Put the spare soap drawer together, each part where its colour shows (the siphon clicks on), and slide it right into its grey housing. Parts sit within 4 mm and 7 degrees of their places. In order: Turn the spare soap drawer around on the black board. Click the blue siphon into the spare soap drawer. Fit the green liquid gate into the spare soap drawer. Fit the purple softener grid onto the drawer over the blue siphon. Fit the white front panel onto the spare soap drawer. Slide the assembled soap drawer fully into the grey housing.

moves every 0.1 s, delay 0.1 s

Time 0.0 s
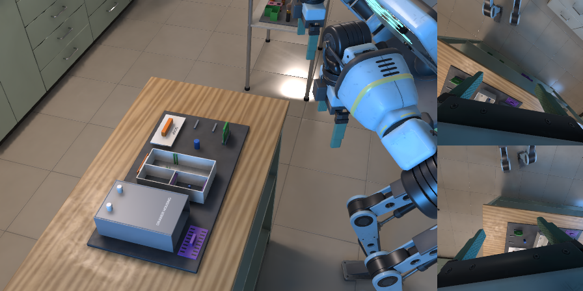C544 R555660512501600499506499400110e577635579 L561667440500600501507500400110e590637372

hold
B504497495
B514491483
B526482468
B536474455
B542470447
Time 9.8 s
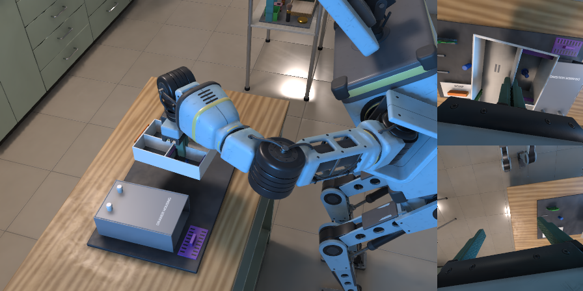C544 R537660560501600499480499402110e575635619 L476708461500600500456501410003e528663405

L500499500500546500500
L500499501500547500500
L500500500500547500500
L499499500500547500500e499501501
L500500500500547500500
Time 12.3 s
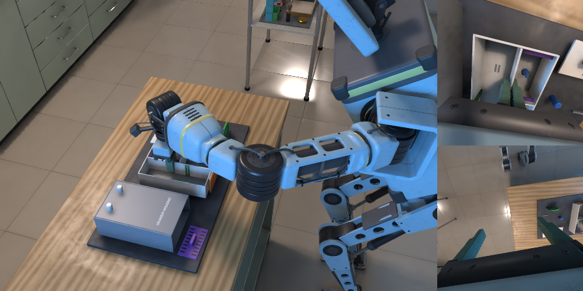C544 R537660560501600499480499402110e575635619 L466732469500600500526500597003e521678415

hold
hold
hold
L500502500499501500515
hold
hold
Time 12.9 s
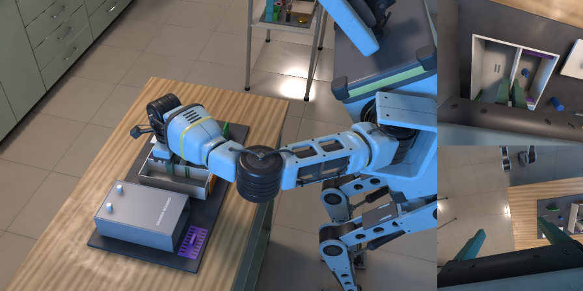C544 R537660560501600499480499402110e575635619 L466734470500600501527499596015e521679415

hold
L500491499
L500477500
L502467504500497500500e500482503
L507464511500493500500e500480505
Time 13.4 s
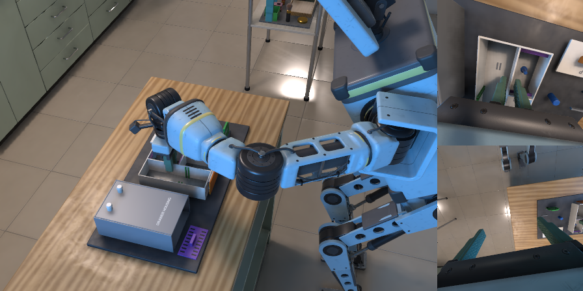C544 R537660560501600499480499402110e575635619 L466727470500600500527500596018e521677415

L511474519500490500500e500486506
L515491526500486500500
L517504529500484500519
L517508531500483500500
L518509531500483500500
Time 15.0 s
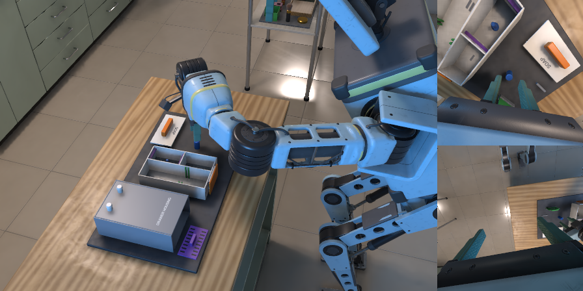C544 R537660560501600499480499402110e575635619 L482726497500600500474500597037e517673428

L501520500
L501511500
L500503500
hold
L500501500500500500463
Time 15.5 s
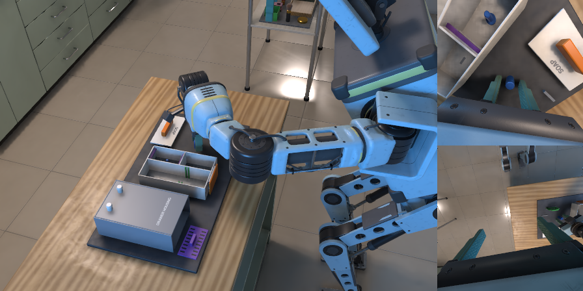C544 R537660560501600499480499402110e575635619 L483735497500600500475500597037e517678428

hold
L500500500
hold
L500497500
L499485499500498500500
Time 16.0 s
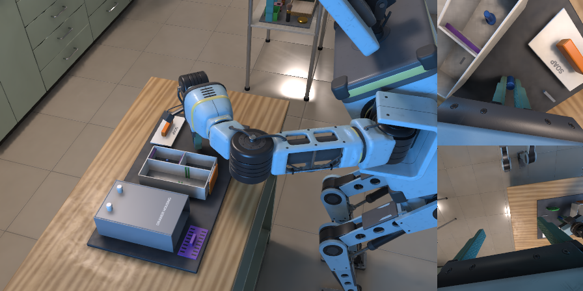C544 R537660560501600499480499402110e575635619 L483735497500600500475500597016e517678428

L497473497500496500500e502484497
L493474493500490500500
L490482490500485500500
L488490489500483500500
L488493489500483500500
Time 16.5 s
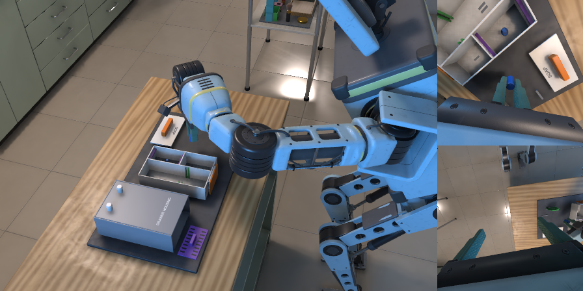C544 R537660560501600499480499402110e575635619 L480725494500600500458500591016e518673427

L489494490500483500500
L488494489500482500500
L488494488500483500500
L488494488500483500500e501494498
L488495489500483500500
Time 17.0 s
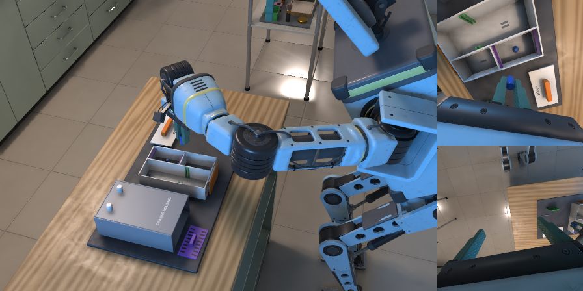C544 R537660560501600499480499402110e575635619 L473721487501600500431500572016e518672425

L488495489500483500500
L489495489500483500500
L488494489500483501500
L488496489500483501500
L489498489500483500500
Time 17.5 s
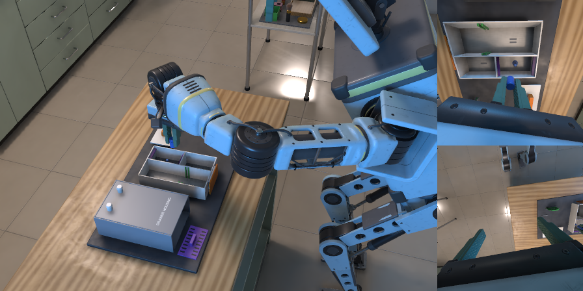C544 R537660560501600499480499402110e575635619 L466718481500600501411500546016e519670425

L491506491500486500500
L493511494500489500500
L496509496500494500500
hold
hold
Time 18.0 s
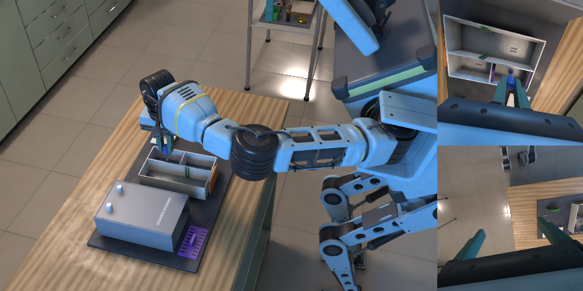C544 R537660560501600499480499402110e575635619 L463721478501600501404500527016e518672425

hold
L499509501e499499502
L499518502499500500500e499503503
L499519502e499508502
L500517500
L500516500
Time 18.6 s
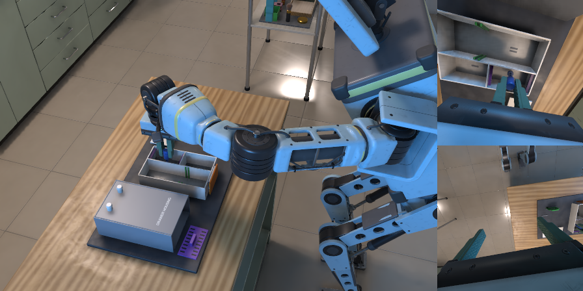C544 R537660560501600499480499402110e575635619 L462727478501600500404501527016e518674425

L500518500
L500517500
L500516500
L500515499
L500514499
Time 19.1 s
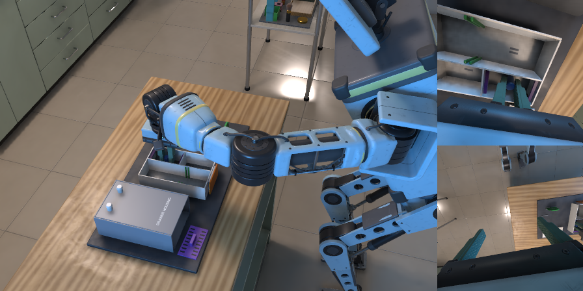C544 R538660560501600499480499402110e575635619 L462733478500600500404500527016e518677425

L500508500
L500503500
L500498500
L500494500
L500493500
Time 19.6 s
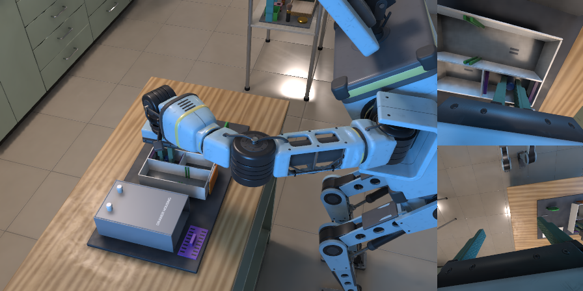C544 R537660560501600499480499402110e575635619 L462734478500600500404500527016e518677425

hold
hold
hold
L500503500
L501506500500500500516
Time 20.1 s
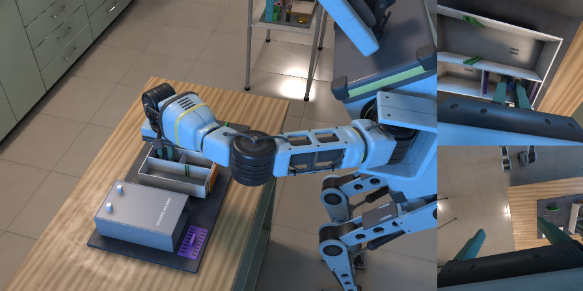C544 R537660560501600499480499402110e575635619 L462732478500600500404500527016e518677425

L501505500
hold
hold
L500497500
L500483500
L503470503e501482501
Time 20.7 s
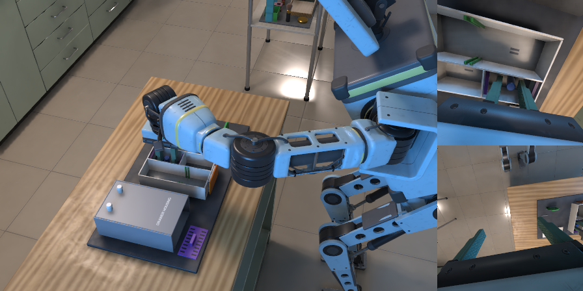C544 R537660560501600499480499402110e575635619 L462734478500600500404500527032e518677425

L515467511
L528473520
L537484526
L542493530500501500494
L544498531e500494504
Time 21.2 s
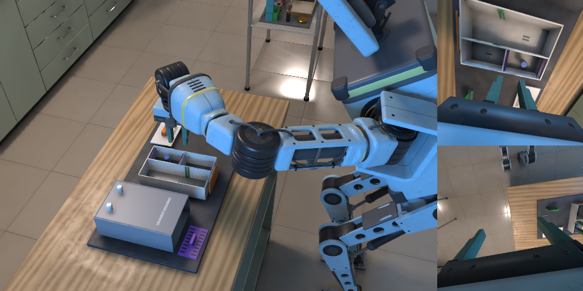C544 R537660560501600499480499402110e575635619 L471720484500600500404500527032e519670424

L544498531
L543498531
L542498530501501499500
L535498525
L526498518e499495511
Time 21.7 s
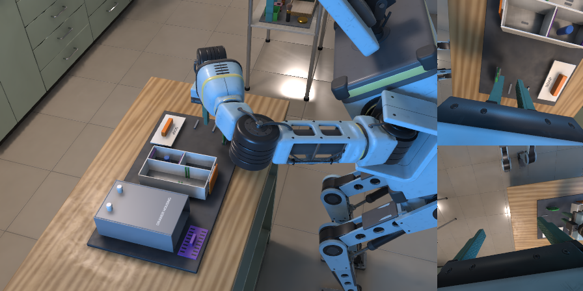C544 R537660560501600499480499402110e575635619 L497718503500600500404500528026e518667429

L514499510
L504500503500500500500
hold
hold
L500512498500499500500
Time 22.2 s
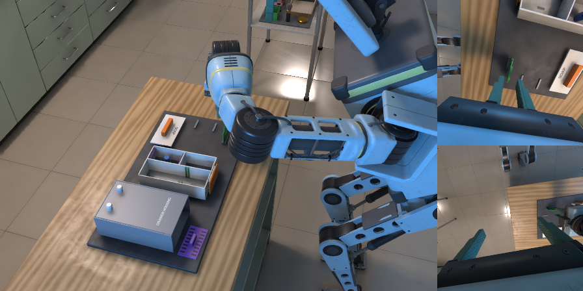C544 R537660560501600499480499402110e575635619 L504718508500600500404500528026e518666432

L500524496500498500500
L500526497
L499520499
L500511499
L500503500
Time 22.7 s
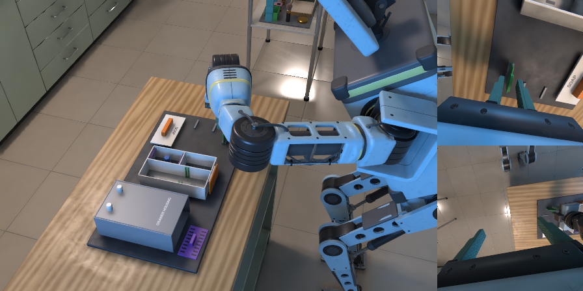C544 R537660560501600499480499402110e575635619 L504727507500600500404500527026e517671431

hold
L500500500500500500474
hold
hold
hold
L499498500
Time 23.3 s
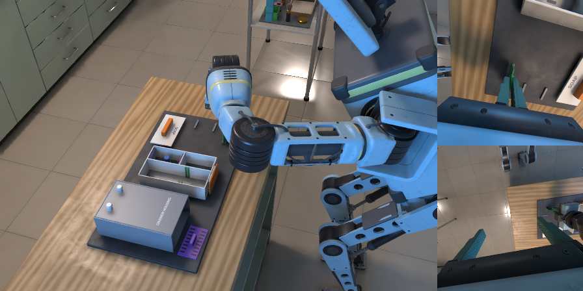C544 R537660560501600499480499402110e575635619 L504728506500600500404500527005e517672430

L499485501
L498471499e503483499
L493463491e505479492
L488464481e506483486
L481478470e507492477
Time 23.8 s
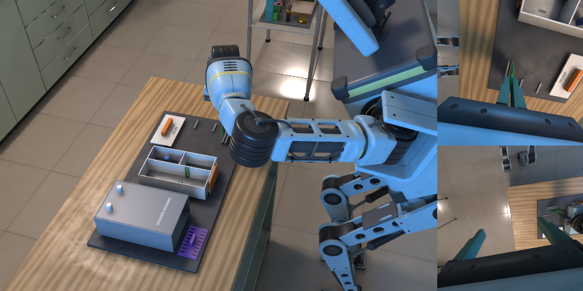C544 R537660560501600499480499402110e575635619 L503718505500600500404500527005e518666429

L476493460
L474502456
L474502457
L475502458
L474502457e510504476
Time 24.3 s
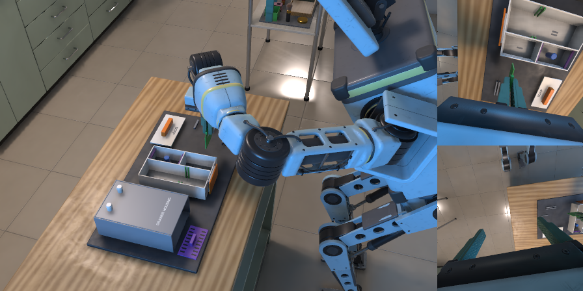C544 R537660560501600499480499402110e575635619 L491713484500600501404500527005e523666414

L474503456e509502480
L475502458e508503483
L479502466499500500500e506503488
L485501475e504500493
L492501487
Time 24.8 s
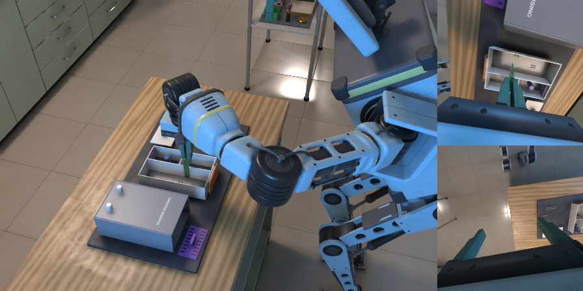C544 R537660560501600499480499402110e575635619 L477714462500600500404500527005e527669404

hold
L500499500
hold
L500501501
L500505502501500500500
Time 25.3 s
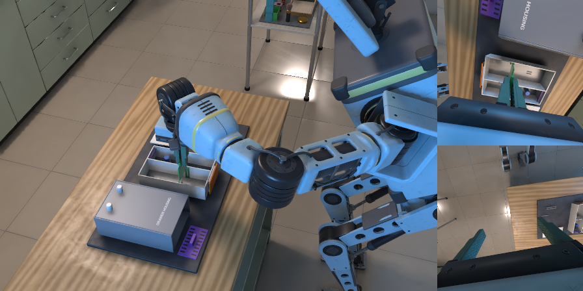C544 R537660560501600499480499402110e575635619 L475714459500600500404500527005e528668403

L500509503502500500500
L500511502
L500510501
L501507500
hold
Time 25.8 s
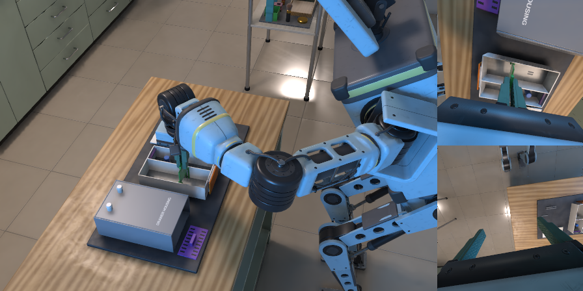C544 R537660560501600499480499402110e575635619 L475719459500600502404500527005e528671403

hold
hold
L500510501
L500520501
L500521500
L500515500
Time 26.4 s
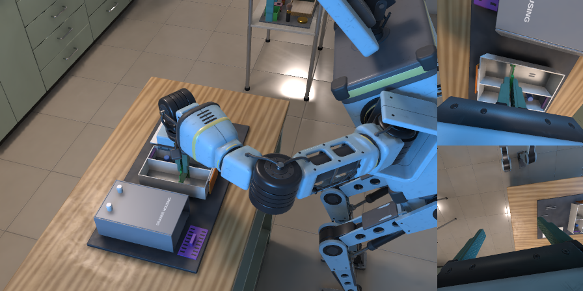C544 R537660560501600499480499402110e575635619 L475723460500600501404500527005e528673402

L500508500
hold
hold
hold
L500501500501500500514
hold
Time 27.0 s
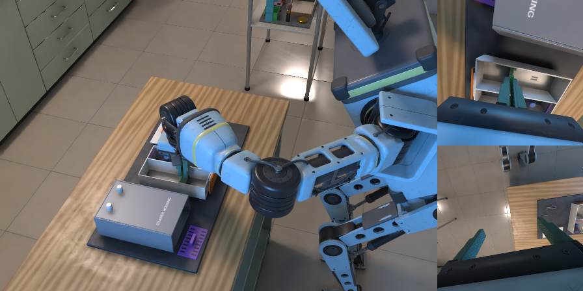C544 R537660560501600499480499402110e575635619 L475727460500600501404499527005e528675402

hold
hold
L500491498
L500476496
L502471485e507487492
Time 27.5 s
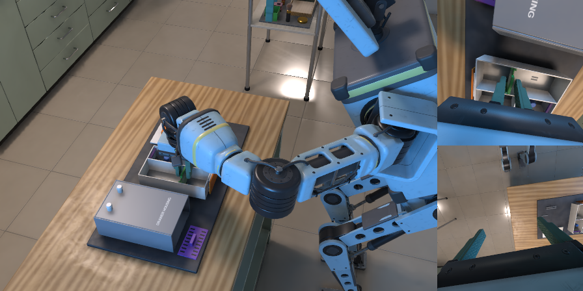C544 R537660560501600499480499402110e575635619 L475726459500600502404499527019e528674402

L506480467499501500500e515490480
L508490453499502500500
L509497448
L508497447499502499509
L509498448499502499500
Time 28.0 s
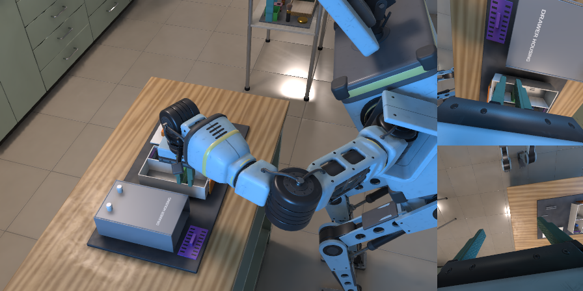C544 R537660560501600499480499402110e575635619 L478717444499600502404499528019e537672390

L509502450
L508510452499502500500e525505479
L506519463e518505485
L503527481
L501525495
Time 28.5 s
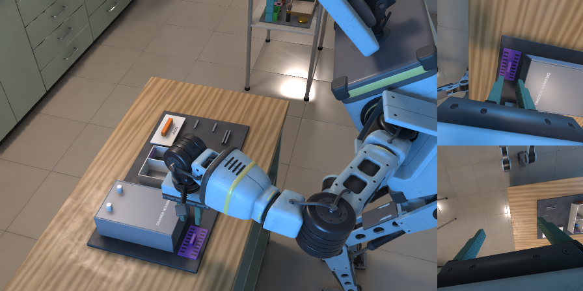C544 R537660560501600499480499402110e575635619 L483720415500600500405500532028e550675378

L500512500
L500502500
hold
L500500500
L500506500
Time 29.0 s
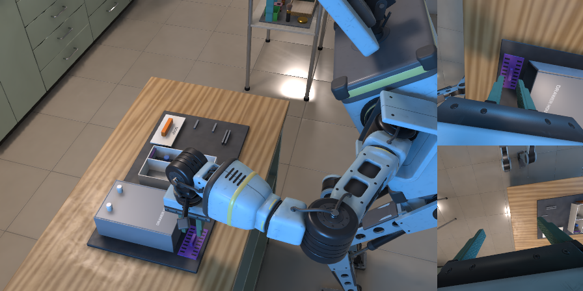C544 R537660560501600499480499402110e575635619 L483727413500600500405500532028e551677377

L500517500
L500523499
L500522499
L500515500
hold
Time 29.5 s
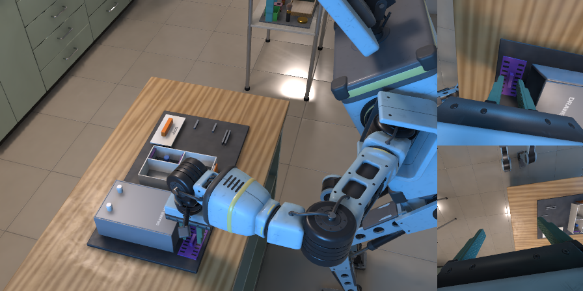C544 R537660560501600499480499402110e575635619 L483735413500600500405500532028e551679377

L500501500
L500501500500500499472
hold
hold
hold
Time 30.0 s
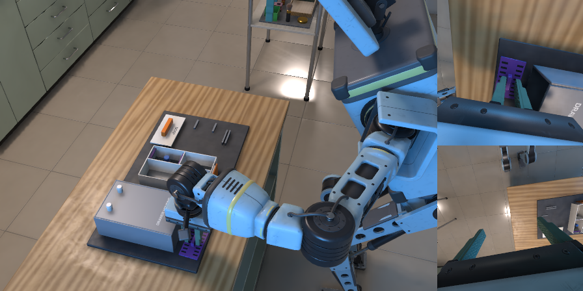C544 R537660560501600499480499402110e575635619 L483737413501600500405500532012e551680377

hold
hold
L500498500
L500485500
L499469500
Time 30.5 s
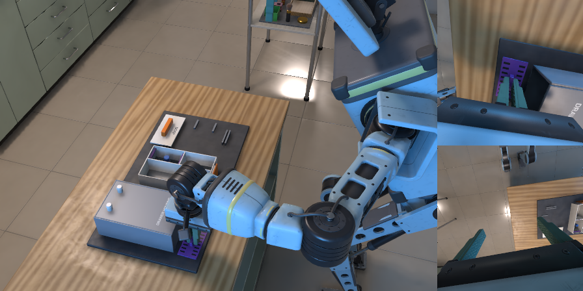C544 R537660560501600499480499402110e575635619 L483737413501600500405501532007e551680377

L499456501500499500500e499487501
L499451503500498500500e497484504
L496460511500492500500e492486508
L493474520500486500500e486490512
L492487525500483500500e484493514
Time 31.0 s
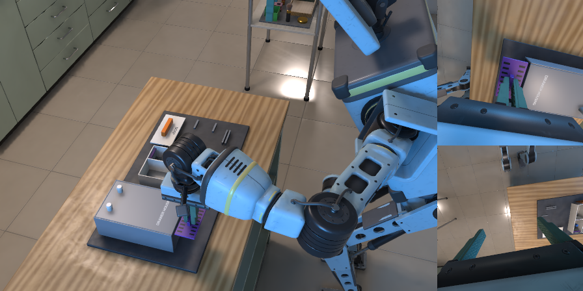C544 R537660560501600499480499402110e575635619 L482715415500600500403500526007e549673379

L492497526500482500500e484496514
L492502525500482500500e485497514
L491502525500482500500
L492502525500481500500
L492502526500482500500
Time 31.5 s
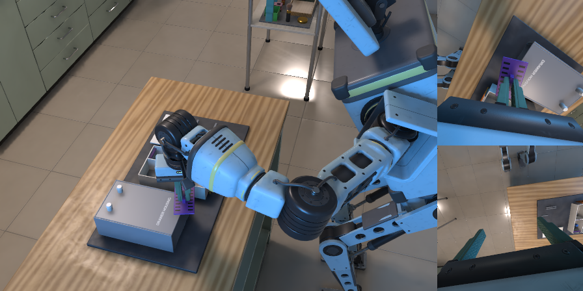C544 R537660560501600499480499402110e575635619 L478713429501600500400501493007e540671387

L492503526501482500500
L491503525501482500500
L491502525500482500500
L492501525500482500500e488494518
L492502525500482500500
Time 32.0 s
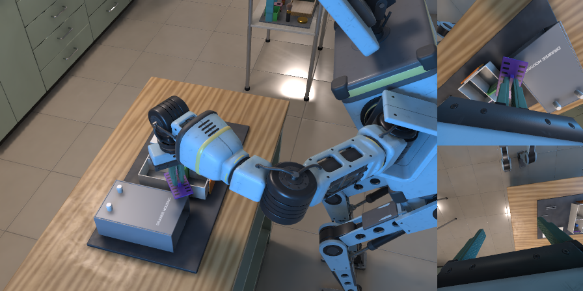C544 R537660560501600499480499402110e575635619 L473714443502600501409502459007e532670396

L492502525500482501500
L492502525500482500500
L492502525500482500500
L492502525500482500500
L492502525500482501500
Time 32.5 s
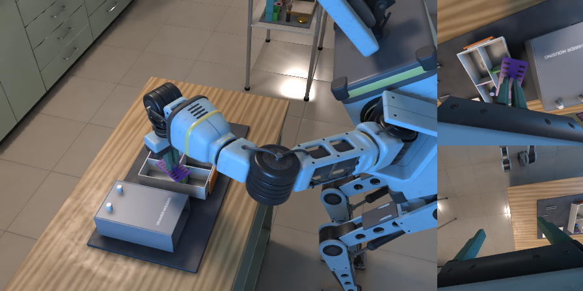C544 R537660560501600499480499402110e575635619 L469715456502600501426502432007e526669406

L492502525500482501500
L491502525501482500500
L491503526501482500500e492496524
L492505524500482500500e492497524
L494511520500485500500
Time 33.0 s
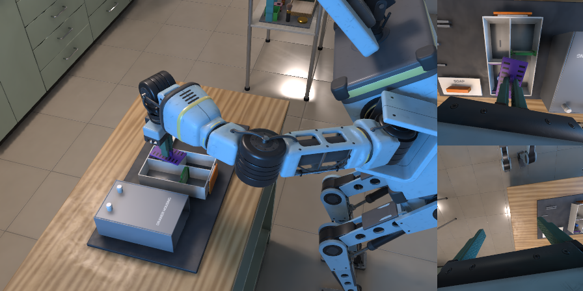C544 R537660560501600499480499402110e575635619 L464716470501600502454503411007e521668419

L496517515500489500500
L497513508
hold
hold
hold
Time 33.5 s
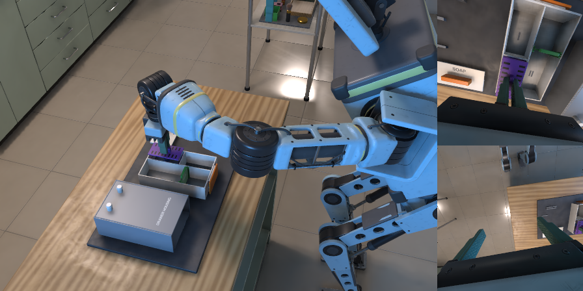C544 R537660560501600499480499402110e575635619 L462722478501600502473502404007e518671426

hold
L500500500500499500500
L500502500
L500506500499500500500
L500509500
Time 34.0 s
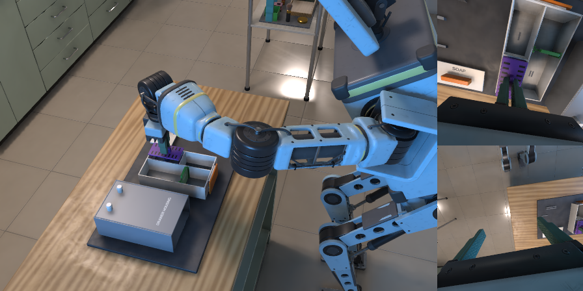C544 R537660560501600499480499402110e575635619 L462722478501600502474502404007e518671425

L500508500
L500507500
L500508500
L500506500
hold
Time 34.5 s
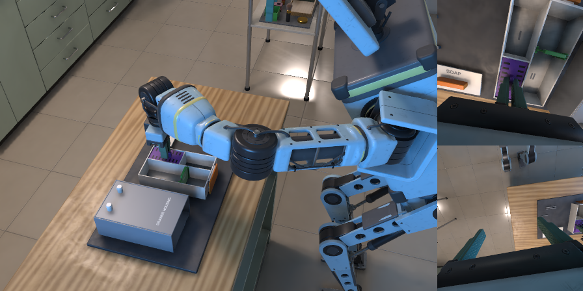C544 R537660560501600499480499402110e575635619 L462727478501600501473502404007e518673426

hold
L500501500500500500514
hold
hold
hold
L499494501
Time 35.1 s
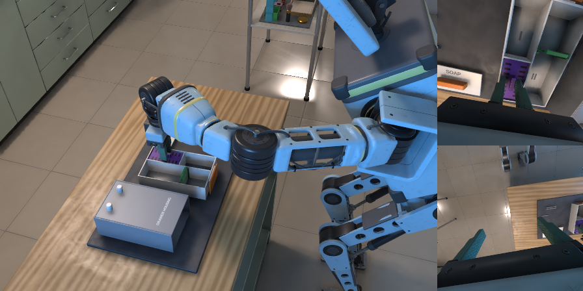C544 R537660560501600499480499402110e575635619 L462727478501600501473502404021e518673426

L499481502
L500476512501500503500
L501485528502500507500e498490509
L501496541503500510500e498492515
L500504545503501511500
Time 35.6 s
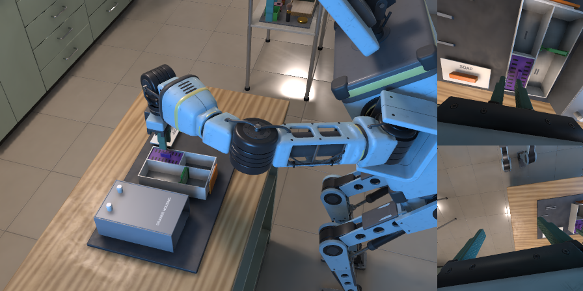C544 R537660560501600499480499402110e575635619 L462719484496600503474502404021e518669428

L501508547503501511540
L501508546503500511540
L501507540503500510540
L500506531502500508540
L500503519501500505540
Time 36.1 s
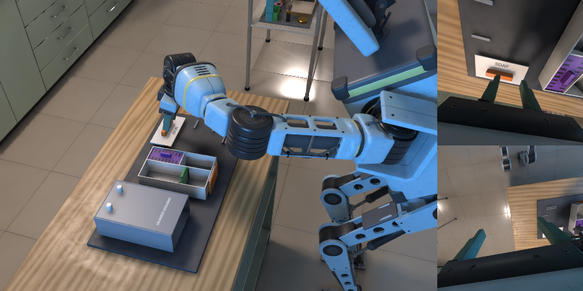C544 R537660560501600499480499402110e575635619 L462723509477597508473501404049e516670439

L500501508501501502529
hold
L500500500
hold
hold
hold
